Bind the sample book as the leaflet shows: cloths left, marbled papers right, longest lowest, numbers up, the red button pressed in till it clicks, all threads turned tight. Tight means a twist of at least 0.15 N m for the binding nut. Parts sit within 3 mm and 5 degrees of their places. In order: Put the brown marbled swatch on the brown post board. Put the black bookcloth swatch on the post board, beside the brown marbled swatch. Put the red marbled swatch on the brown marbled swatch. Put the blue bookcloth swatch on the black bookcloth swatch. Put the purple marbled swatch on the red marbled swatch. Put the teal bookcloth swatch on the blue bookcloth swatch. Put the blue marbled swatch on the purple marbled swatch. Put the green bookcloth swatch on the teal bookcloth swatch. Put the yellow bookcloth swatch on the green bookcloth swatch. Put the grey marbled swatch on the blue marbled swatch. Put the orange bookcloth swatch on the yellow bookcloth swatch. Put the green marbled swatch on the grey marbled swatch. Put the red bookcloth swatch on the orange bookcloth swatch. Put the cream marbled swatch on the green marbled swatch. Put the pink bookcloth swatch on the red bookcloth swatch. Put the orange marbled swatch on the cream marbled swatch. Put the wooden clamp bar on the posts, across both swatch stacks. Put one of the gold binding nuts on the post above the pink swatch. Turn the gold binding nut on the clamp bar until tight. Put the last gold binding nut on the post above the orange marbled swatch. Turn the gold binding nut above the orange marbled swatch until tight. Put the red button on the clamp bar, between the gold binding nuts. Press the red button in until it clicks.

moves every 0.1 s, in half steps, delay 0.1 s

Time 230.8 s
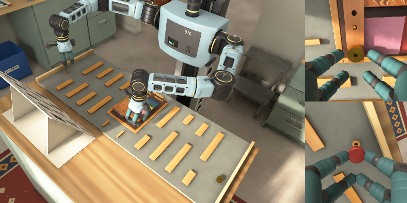C546 R405697508500600500456500590018t518484631i519518631m481506627r481494627e445640574 L502701418500600500566500575031t519523630i519476631m481480630r481520630e579647418

L503474501
L515456490t500501500m500498500r500502500
L534446475
L558454457500490500500
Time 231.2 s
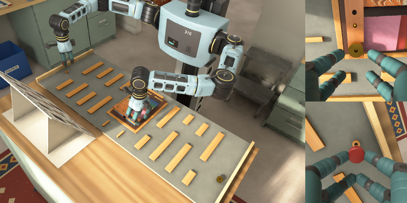C546 R404697508500600500456500590018t518484631i519518631m481506627r481494627e445640574 L502697417500600500566500575032t519524631i519476632m481476631r481524631e579646418

L575472443500474500500i500500499
R504498499 L589490435500446500500
L591498431502420499500
L593500430502400499500e573496491
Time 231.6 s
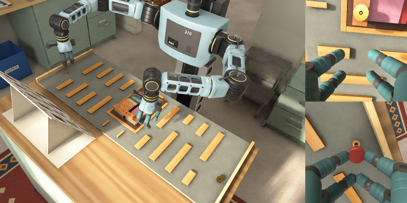C546 R405697508500600500456500590018t518484631i519518631m481506627r481494627e445640574 L514693407499600500551501586032t519524631i519476631m481476631r481524631e589644415

Rt500510496i500481493 L593500430502390499500
L594500431499386498500
L594500431500386500500
L593500430499386498500
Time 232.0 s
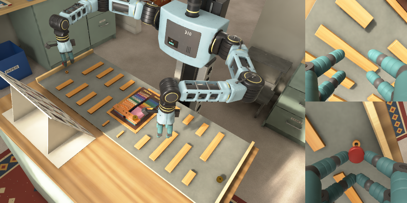C546 R405697508500600500456500590018t518483631i519518631m481506627r481494627e445640574 L529693395500600500491500600032t519524631i519476631m481476631r481524631e602643414

L593502430500386500500
L593502430500386500500
L593500430500386500500
L591500431499388498500
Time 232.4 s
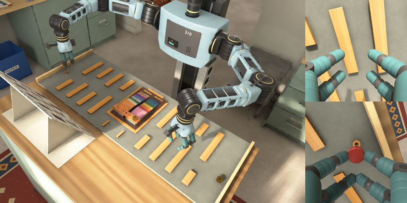C546 R405697508500600500456500590018t518483631i519517631m481506627r481494627e445640574 L544693383499600500431499573032t519524631i519476631m481476631r481524631e613644414

L591500431501388497500
L590502434501388497500
L590502434500386500500e526494507
L584506438499386498500
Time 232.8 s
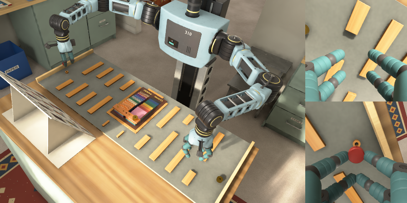C546 R405697508500600500456500590018t518483631i519517631m481506627r481494627e445640574 L559693371500600501401500515032t519524631i519476631m481476631r481524631e620645416

L575514443499386498500
L565524453499388498500
L553530460499388498500
L542532470499386498500
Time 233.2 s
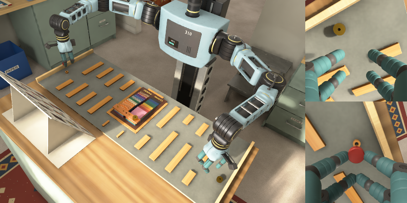C546 R405697508500600500456500590018t518483631i519517631m481506627r481494627e445640574 L571696361500600501413500451032t519524631i519476631m481476631r481524631e624645417

L532530476500386500500
L523524485498398501500
L517516489498416501500
L511510495499444498500
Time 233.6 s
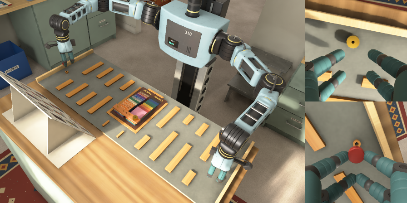C546 R405697508500600500456500590018t518483631i519517631m481506627r481494627e445640574 L576701357500600500458500409032t519524631i519476631m481476631r481524631e625646417

L506504498499470498500
hold
hold
L501498502500500500500
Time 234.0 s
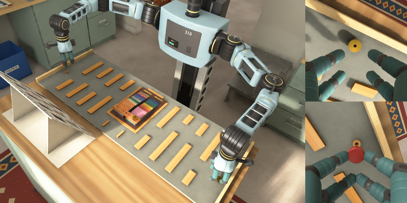C546 R405697508500600500456500590018t518483631i519517631m481506627r481494627e445640574 L577702356500600500476500403032t519524631i519476631m481476631r481524631e625647417

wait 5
L499500503
hold
hold
hold
L502510503500502500500
